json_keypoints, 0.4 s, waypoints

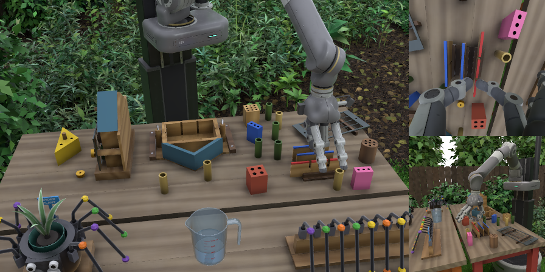R 726 156 111, 6 -2 -100, 96 -26 6, 4, tips 0 -20 173, 30 121 160, 0 7 172, -30 121 160. Base. Camera 1534 -568 863, -76 34 -56, 43 90 -4
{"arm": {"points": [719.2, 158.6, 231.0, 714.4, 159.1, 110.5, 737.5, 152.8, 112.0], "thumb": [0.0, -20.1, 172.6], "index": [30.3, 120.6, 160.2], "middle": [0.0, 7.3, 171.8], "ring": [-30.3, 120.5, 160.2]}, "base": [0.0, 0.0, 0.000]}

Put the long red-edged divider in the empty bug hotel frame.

{"arm": {"points": [726.6, 172.2, 221.0, 712.9, 177.1, 99.6, 756.4, 162.0, 102.9], "thumb": [0.0, -25.9, 175.8], "index": [30.3, 124.3, 156.9], "middle": [0.0, 24.1, 178.4], "ring": [-30.3, 124.3, 156.9]}}
